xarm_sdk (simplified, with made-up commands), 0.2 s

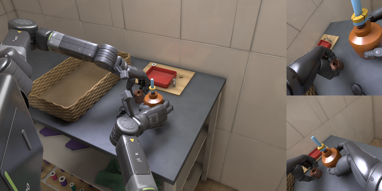R 420 319 893, 14 90 -41, 99 -16 0, 64, tips 16 8 124, 24 87 125, 6 88 125, -10 43 56, -22 42 51. L 391 441 863, 0 1 -100, -97 -26 0, 41, tips 14 -19 124, 22 -74 125, 4 -75 126, -12 -70 122, -28 -73 109. Base. Camera 261 -326 1472, 15 77 -63, 97 -24 -7
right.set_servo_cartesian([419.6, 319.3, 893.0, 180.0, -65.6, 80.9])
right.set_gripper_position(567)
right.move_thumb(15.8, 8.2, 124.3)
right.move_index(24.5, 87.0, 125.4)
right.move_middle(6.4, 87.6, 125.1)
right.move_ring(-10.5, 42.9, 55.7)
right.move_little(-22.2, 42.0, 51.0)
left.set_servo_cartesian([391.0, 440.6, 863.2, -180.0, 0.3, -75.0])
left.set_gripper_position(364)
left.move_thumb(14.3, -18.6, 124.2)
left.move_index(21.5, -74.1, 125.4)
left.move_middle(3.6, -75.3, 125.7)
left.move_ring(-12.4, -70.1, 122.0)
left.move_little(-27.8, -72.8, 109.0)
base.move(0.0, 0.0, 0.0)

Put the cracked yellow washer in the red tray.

right.set_servo_cartesian([420.9, 317.9, 888.9, 180.5, -65.3, 80.2])
right.set_gripper_position(436)
right.move_thumb(17.4, 56.7, 111.3)
right.move_index(22.0, 61.9, 122.3)
right.move_middle(5.5, 62.6, 120.0)
right.move_ring(-10.7, 43.1, 55.2)
right.move_little(-21.5, 41.1, 50.7)
left.set_servo_cartesian([390.9, 441.6, 891.3, -179.9, 0.2, -75.0])
left.set_gripper_position(496)
left.move_thumb(14.4, -10.9, 124.2)
left.move_index(21.5, -81.7, 125.4)
left.move_middle(3.6, -82.5, 125.7)
left.move_ring(-12.4, -83.1, 122.0)
left.move_little(-27.7, -85.1, 108.9)
